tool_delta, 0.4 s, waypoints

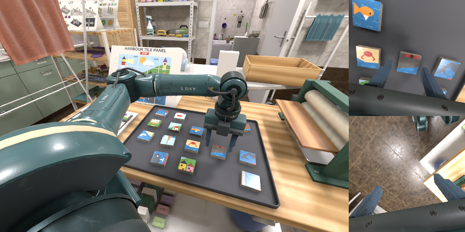R 486 99 -110, 0 100 0, -66 0 75, 110. L 148 353 352, 0 100 0, 93 0 -36, 62. Base. Head 49 34. Camera 1197, 0 56 83, 100 0 0

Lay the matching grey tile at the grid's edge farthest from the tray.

R500500500 L499503500499500500500 B500500500 E497500
